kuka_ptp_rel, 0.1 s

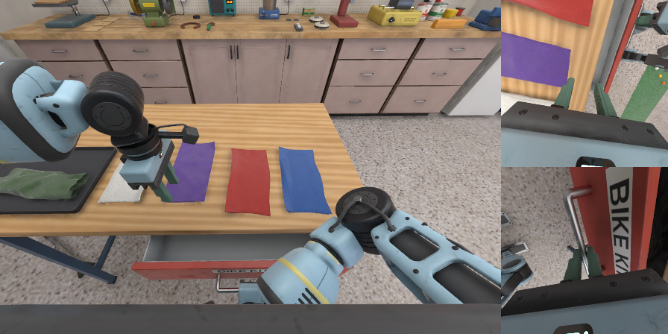R joints 84 0 -125 120 25 -102 44, 264 -1 755, 54 -2 -84, 84 -1 54, 12. L joints 122 47 -96 119 97 -84 -19, 421 180 1000, 0 -6 -100, -100 1 0, 38. Torso joints 445. Base. Head 0 49. Camera 171 -1 1356, 66 0 -75, 0 -100 0

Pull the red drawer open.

R: PTP_REL {A1 -0.30, A2 -0.15, A3 0.08, A4 0.60, A5 1.11, A6 0.34, A7 0.47}
R: GRIP(0.0)
